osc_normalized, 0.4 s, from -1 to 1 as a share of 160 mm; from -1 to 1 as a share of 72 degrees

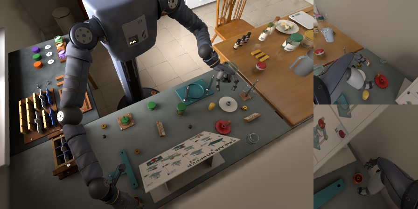R 650 -444 813, 0 2 -100, 95 30 1, 67, tips 15 6 124, 23 88 126, 6 88 125, -10 40 67, -21 39 60. L 542 245 955, 56 -38 -73, -60 -80 -5, 59, tips 15 -10 124, 24 -84 126, 6 -85 125, -10 -40 66, -21 -39 60. Base. Camera 725 -329 1655, -42 29 -86, 62 79 -4

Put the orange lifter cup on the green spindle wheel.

[0.004, 0.002, -0.036, -0.006, 0.002, 0.013, -0.41, 0.000, 0.000, 0.000, 0.000, 0.000, 0.000, 0.000, 0.000, 0.000, 0.000, 0.000, 0.000, 0.000, 0.000, 0.000, -0.185, -0.084, -0.515, 0.081, 0.152, 0.001, -0.27, 0.000, 0.000, 0.000, 0.000, 0.000, 0.000, 0.000, 0.000, 0.000, 0.000, 0.000, 0.000, 0.000, 0.000, 0.000, 0.000, 0.000, 0.000]
